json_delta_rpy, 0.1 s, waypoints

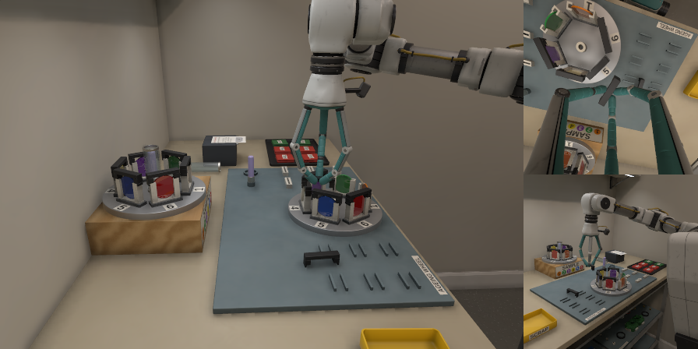R 554 -87 144, 1 0 -100, 21 98 0, 12, tips 0 -15 199, 7 8 197, -8 8 197. Base. Camera 679 570 414, -2 -93 -37, -100 2 0

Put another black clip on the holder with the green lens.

{"arm": {"position": {"x": -55.9, "y": -99.7, "z": 9.0}, "rotation": {"roll": -0.3, "pitch": 0.7, "yaw": -6.0}, "grip": 0.00, "thumb": {"thumb_x": 0.0, "thumb_y": 5.9, "thumb_z": -1.5}, "index": {"index_x": -0.5, "index_y": -3.7, "index_z": -0.8}, "middle": {"middle_x": 0.6, "middle_y": -4.1, "middle_z": -0.7}}, "base": {"forward": -0.1, "left": 0.4, "turn_left": 0.0}}
